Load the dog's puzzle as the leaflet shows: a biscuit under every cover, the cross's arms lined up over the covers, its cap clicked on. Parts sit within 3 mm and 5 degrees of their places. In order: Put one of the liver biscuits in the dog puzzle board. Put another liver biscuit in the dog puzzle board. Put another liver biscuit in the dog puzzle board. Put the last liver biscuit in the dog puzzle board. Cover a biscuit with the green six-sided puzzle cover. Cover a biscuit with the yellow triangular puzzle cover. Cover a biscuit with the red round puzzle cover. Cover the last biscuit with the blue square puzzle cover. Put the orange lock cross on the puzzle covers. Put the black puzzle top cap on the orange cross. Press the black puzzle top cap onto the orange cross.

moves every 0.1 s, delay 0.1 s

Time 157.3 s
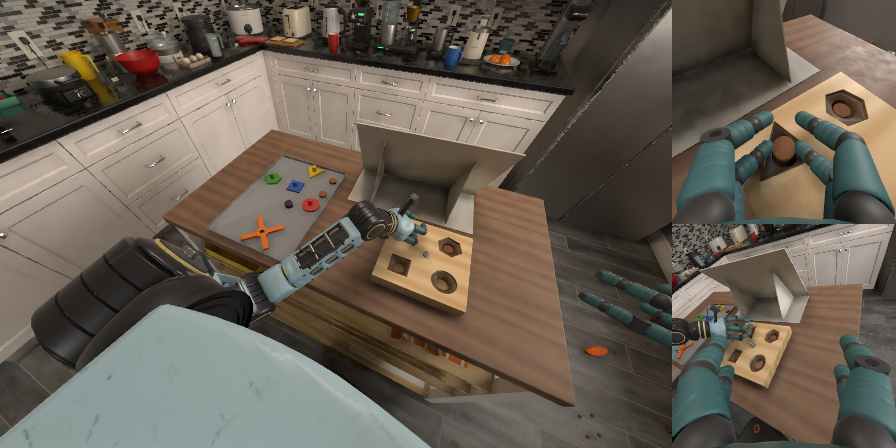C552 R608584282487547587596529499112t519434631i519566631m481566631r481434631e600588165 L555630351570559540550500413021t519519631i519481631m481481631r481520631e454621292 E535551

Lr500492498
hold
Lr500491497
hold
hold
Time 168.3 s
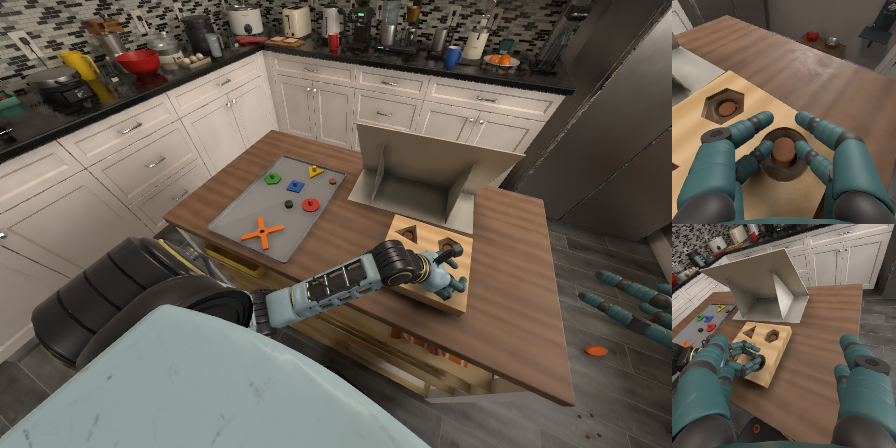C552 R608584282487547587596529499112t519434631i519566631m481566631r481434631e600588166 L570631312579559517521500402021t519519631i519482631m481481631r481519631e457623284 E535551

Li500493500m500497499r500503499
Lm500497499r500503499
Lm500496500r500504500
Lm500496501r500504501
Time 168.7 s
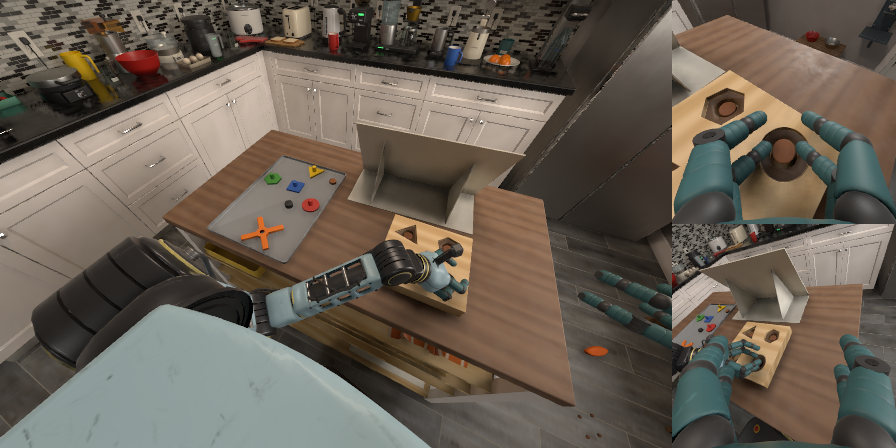C552 R608584282487547587596529499112t519434631i519566631m481566631r481434631e600588166 L570631312579559517521500402035t519526631i519474631m481478630r481522630e457623284 E535551

hold
hold
L498487500
L494475502r500501500
L480470509e492497512
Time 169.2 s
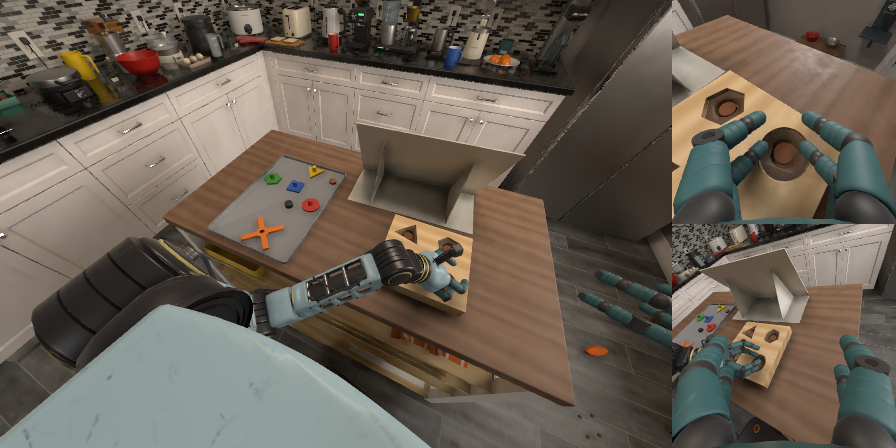C552 R608584282487547587596529499112t519434631i519566631m481566631r481434631e600588166 L570630312579559517521500402036t519526631i519474631m481474631r481525631e457623284 E535551

L463475517e475496514
L448484524e458495513
L440492527500499500500e448493509
L437497529
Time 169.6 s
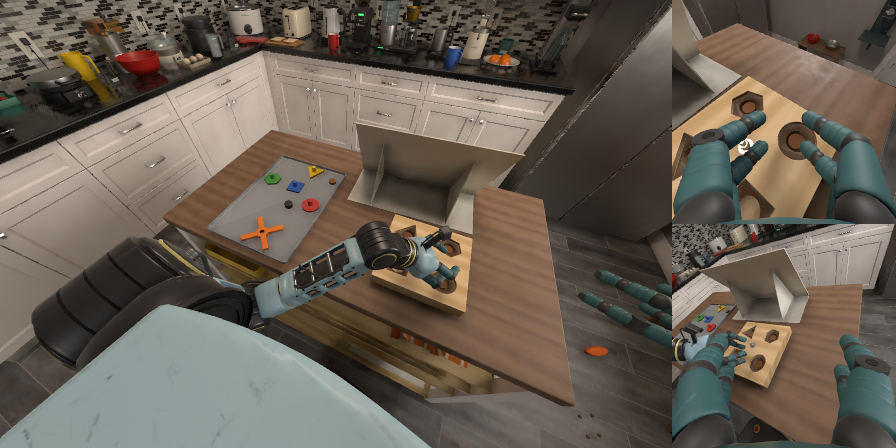C552 R608584282487547587596529499112t519434631i519566631m481566631r481434631e600588166 L560621317579559517521500402036t519526631i519474631m481474631r481526631e450622288 E535551

L437499529500499500500
L438499530500499500500
L439499532500498500500
L441500535500497500500
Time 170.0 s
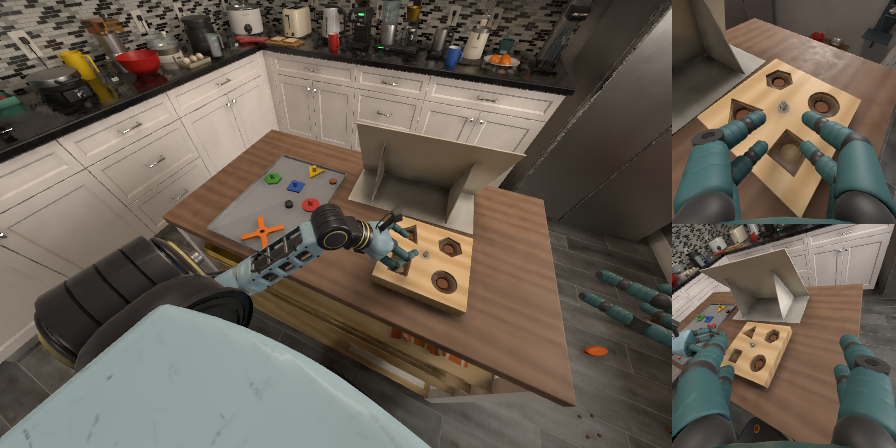C552 R608584282487547587596529499112t519434631i519566631m481566631r481434631e600588166 L538620327579559518522500403036t519526631i519474631m481474631r481526631e430617289 E535551

L443501539500496500500
L448501545500494500500
L452501549500493500500
L459502554500491500500
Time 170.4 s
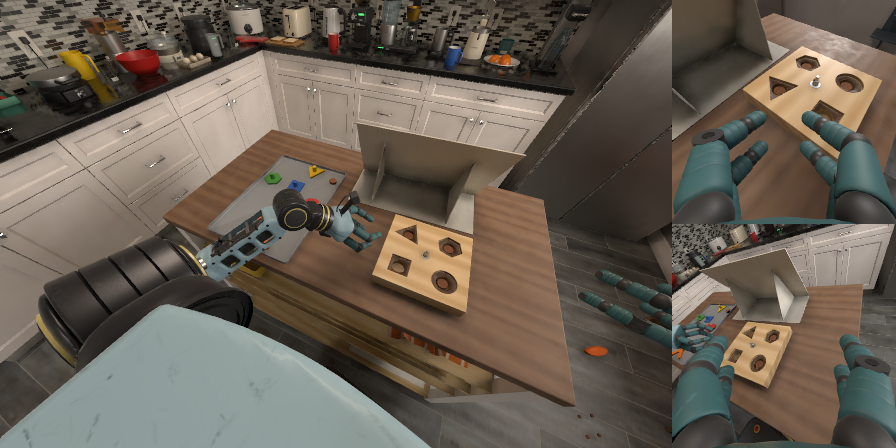C552 R608584282487547587596529499112t519434631i519566631m481566631r481434631e601588166 L519620341578559521526499404036t519526631i519474631m481474631r481526631e415609288 E535551

L464503557501489501500
L470504561501487501500
L476504563501486500500
L482505565500485500500
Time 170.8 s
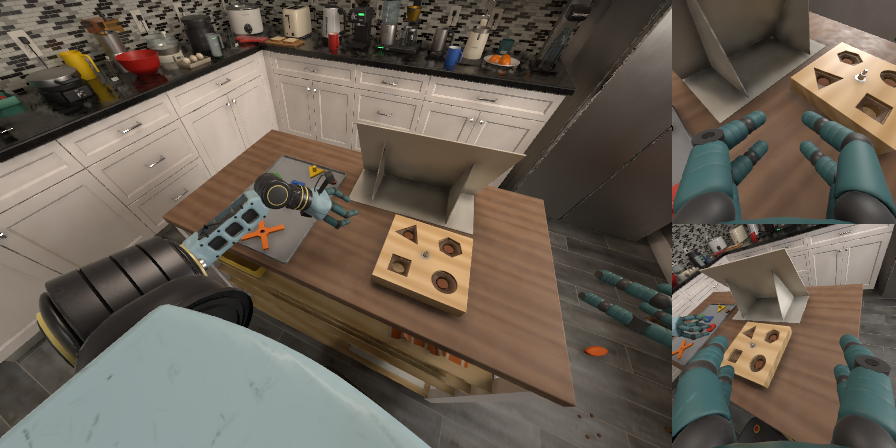C552 R608584282487547587596529499112t519434631i519566631m481566631r481434631e601588166 L506621360575559530537500407036t519526631i519474631m481474631r481526631e413606290 E535551

L487505566500485500500
L491505567501484501500
L493505567501484501500
L494505567501483500500
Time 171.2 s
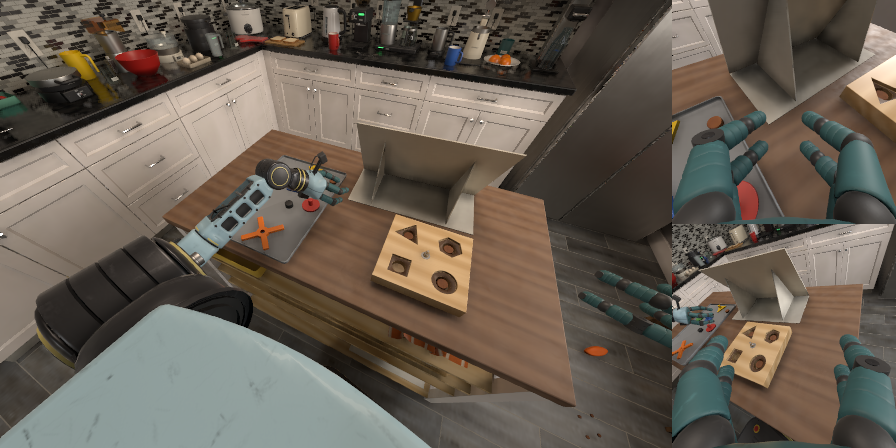C552 R608584282487547587596529498112t519434631i519566631m481566631r481434631e601588165 L501623384569559542552499415036t519526631i519474631m481474631r481526631e419606300 E535551

L495506566501483500500
L495508561501484500500
L496510554501486501500
L497514538501490501500
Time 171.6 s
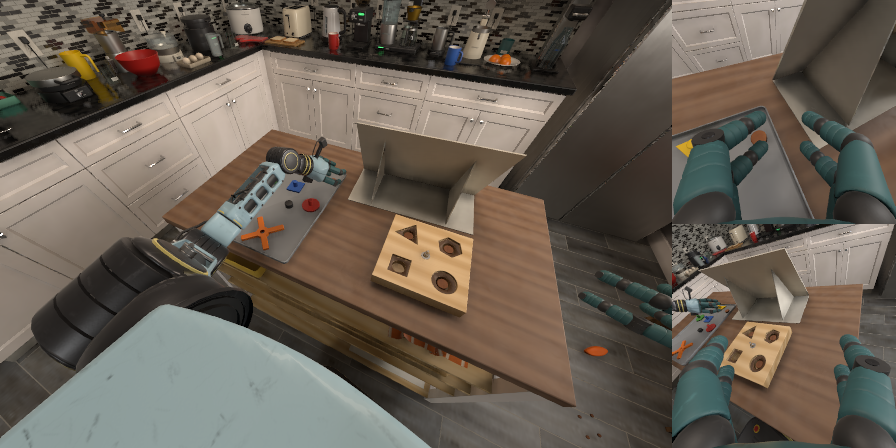C552 R608584282487547587596529498112t519434631i519566631m481566631r481434631e600588165 L499625407560559554567499426036t519526631i519474631m481474631r481526631e430605310 E535551

L497516522501493501500
L498513509
L498506503501498500500
hold
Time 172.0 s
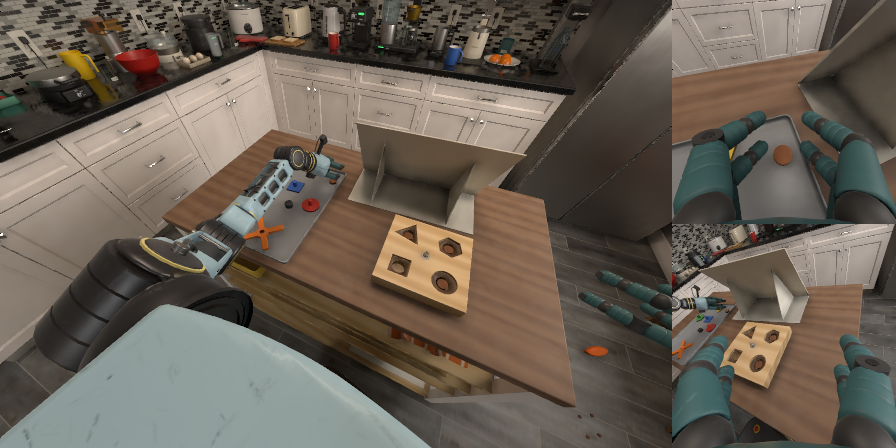C552 R608584282487547587596529498112t519434631i519566631m481566631r481434631e600588165 L498630417555559559574499432036t519526631i519474631m481474631r481526631e437604315 E535551

L500500499
L500500499
hold
hold
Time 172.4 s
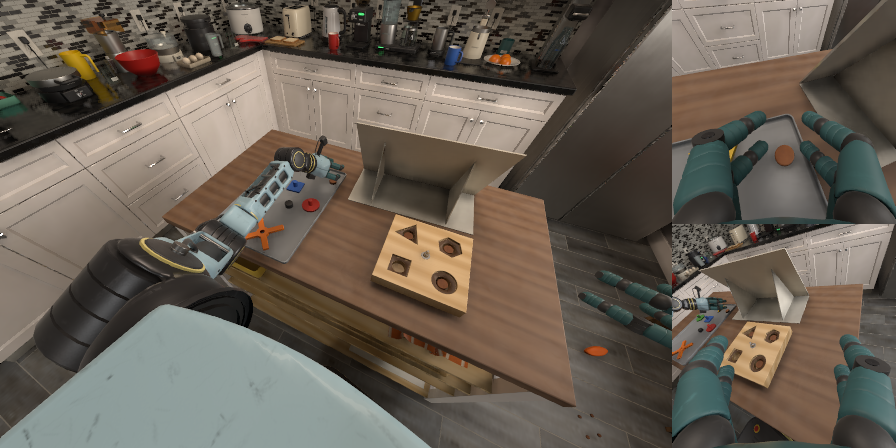C552 R608584282487547587596529499112t519434631i519566631m481566631r481434631e600588165 L498631418555559560574500433036t519526631i519474631m481474631r481526631e437604315 E535551

L500499499
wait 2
L497505503
L493512507
L493516507
L496515504
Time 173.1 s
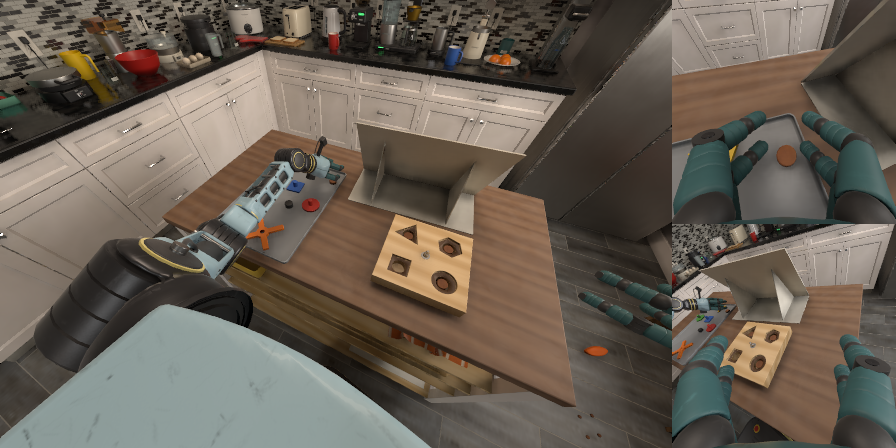C552 R608584282487547587596529499112t519434631i519566631m481566631r481434631e600588165 L497632419555559560574500433036t519526631i519474631m481474631r481526631e438604315 E535551

L499510500
L499504499
L496501500
L493499502
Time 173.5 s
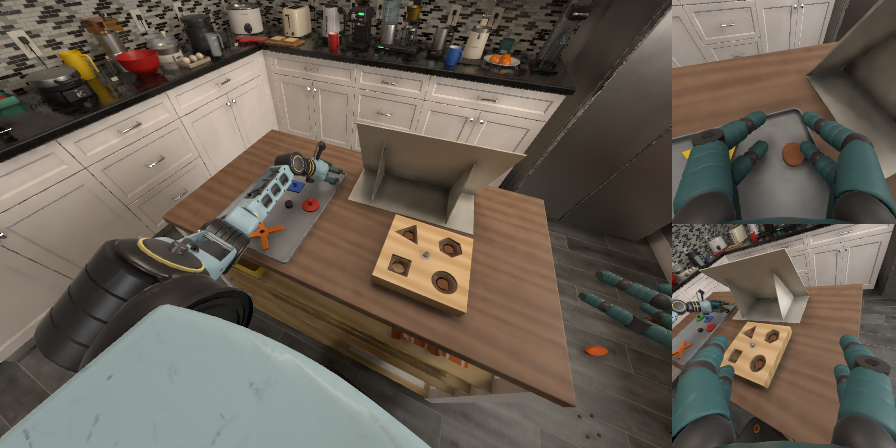C552 R608584282487547587596529499112t519434631i519566631m481566631r481434631e600588165 L496637420555559560574500433036t519526631i519474631m481474631r481526631e439604315 E535551

L491499504
L491499504
L493499502
hold
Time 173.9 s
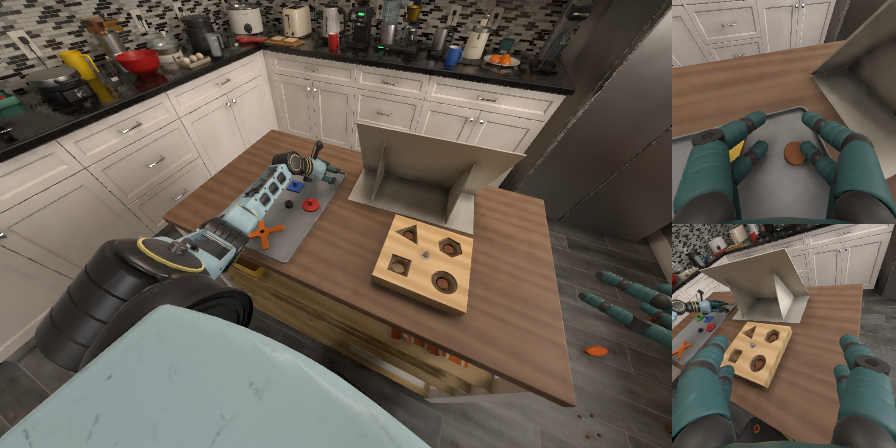C552 R608584282487547587596529499112t519434631i519566631m481566631r481434631e600588165 L494637421555559560574500433036t519526631i519474631m481474631r481526631e439603316 E535551

L499497499
L500495499
L502494496
L504495493
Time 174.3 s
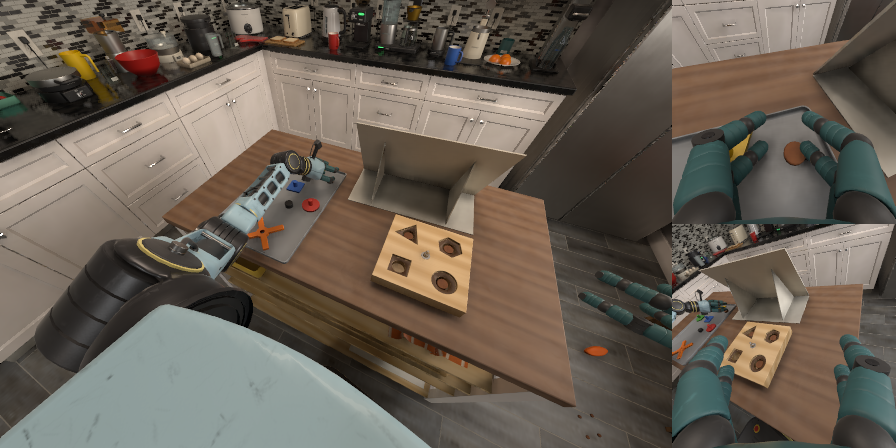C552 R608584282487547587596529499112t519434631i519566631m481566631r481434631e600588165 L493636422554559560574500433036t519526631i519474631m481474631r481526631e438603316 E535551

L506497491
L506499492
L505500494
hold
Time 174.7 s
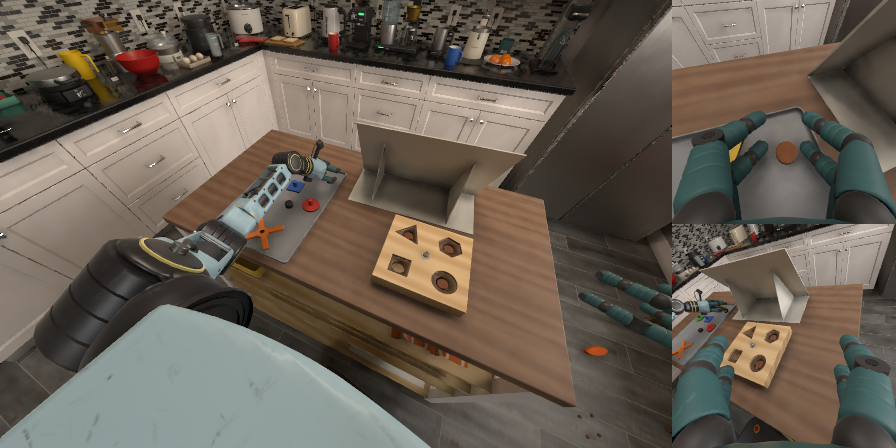C552 R608584282487547587596529499112t519434631i519566631m481566631r481434631e600588165 L495635419554559560574500433036t519526631i519474631m481474631r481526631e438604315 E535551

hold
hold
L499503499
L499508500500499501500
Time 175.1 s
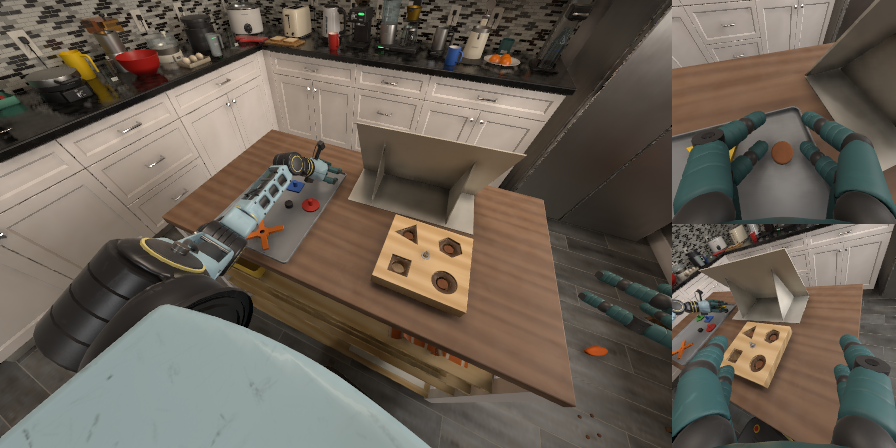C552 R608584282487547587596529499112t519434631i519566631m481566631r481434631e600588165 L496635419554559560574500433036t519526631i519474631m481474631r481526631e438604314 E535551

L499511500
L499510500
hold
hold
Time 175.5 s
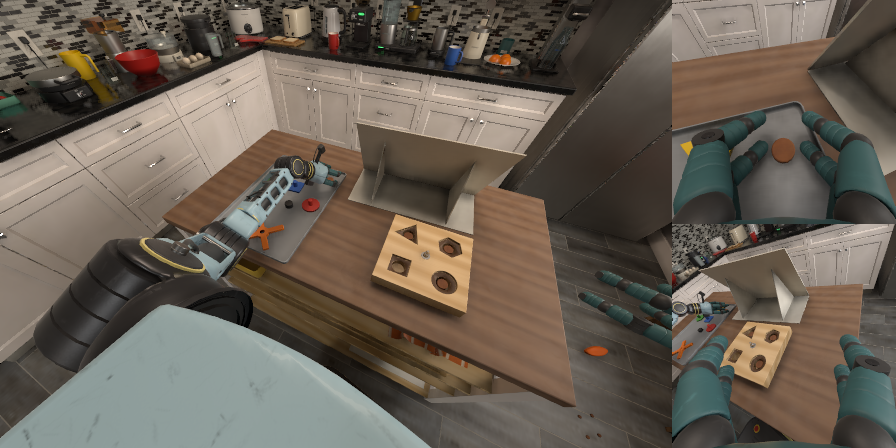C552 R608584282487547587596529499112t519434631i519566631m481566631r481434631e600588165 L495639419553559560575500434036t519526631i519474631m481474631r481526631e438605314 E535551

L499500499
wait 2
Lt500494500i500505500m500505500r500495500
hold
Lt500494500i500505500m500505500r500495500
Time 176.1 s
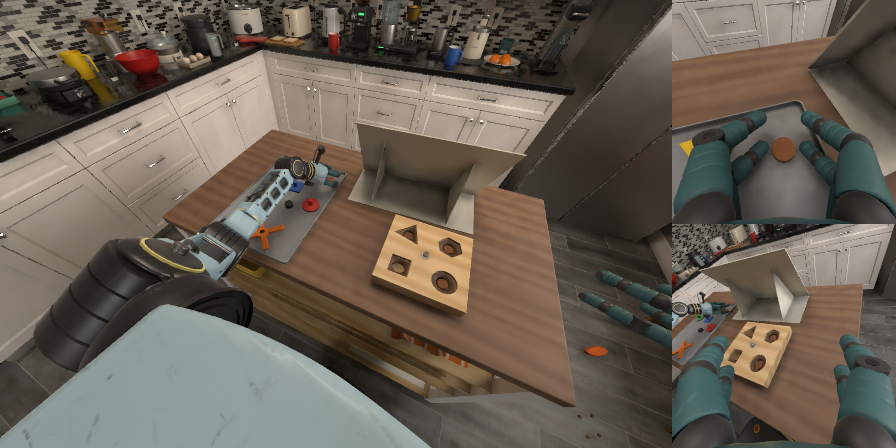C552 R608584282487547587596529499112t519434631i519566631m481566631r481434631e600588165 L495639419553559560575500434032t519523631i519476631m481476631r481524631e439605314 E535551

Lt500499500i500501500m500501500r500499500
Lt500495498i500507498m500507498r500493498
Lt500491497i500513496m500513496r500486496
L499493499t500487495i500519493m500519493r500481493
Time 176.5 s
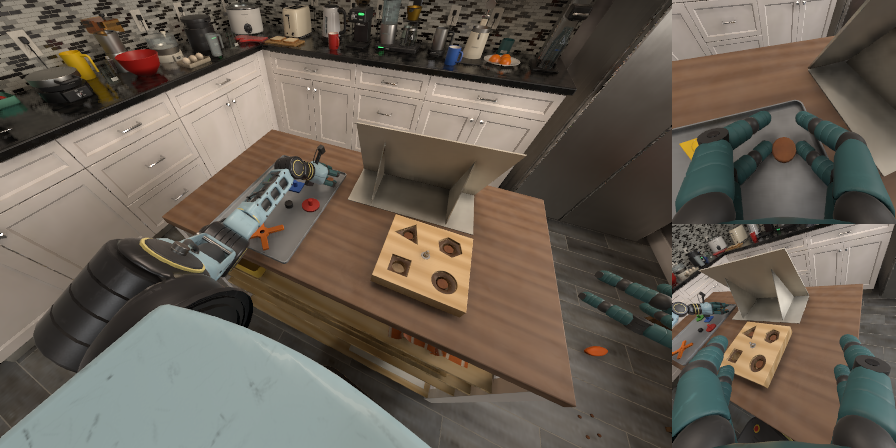C552 R608584282487547587596529499112t519434631i519566631m481566631r481434631e600588165 L495639419553559560575500434021t519518630i519481630m481480631r481520631e439605314 E535551

L499481498t500491497i500514495m500517494r500483494
L498472490500502500500t500507503i500493503m500500501r500500501
L496468475500506499500
L494472459500509499500t500509503
